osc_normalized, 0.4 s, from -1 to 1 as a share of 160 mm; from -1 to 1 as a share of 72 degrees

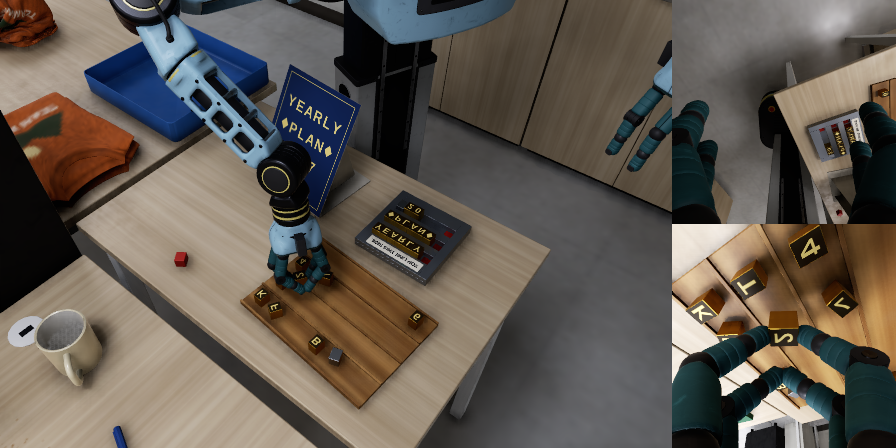R 296 -415 68, 26 -4 -97, 18 98 1, 16, tips 19 -16 131, 19 16 131, -19 5 127, -19 -7 127. L 510 38 361, 0 0 -100, 0 -100 0, 112, tips 19 66 131, 19 -66 131, -19 -66 131, -19 66 131. Base. Camera 811 -626 836, -59 32 -75, 47 88 0

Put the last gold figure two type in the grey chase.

[-0.047, 0.370, 0.009, 0.019, 0.002, 0.489, 0.97, 0.000, -0.015, 0.002, 0.000, 0.018, 0.008, 0.000, 0.009, 0.006, 0.000, -0.014, 0.011, 0.000, 0.000, 0.000, 0.000, 0.000, 0.000, -1.00, 0.000, 0.000, 0.000, 0.000, 0.000, 0.000, 0.000, 0.000, 0.000, 0.000, 0.000, 0.000, 0.000, 0.000, 0.000]
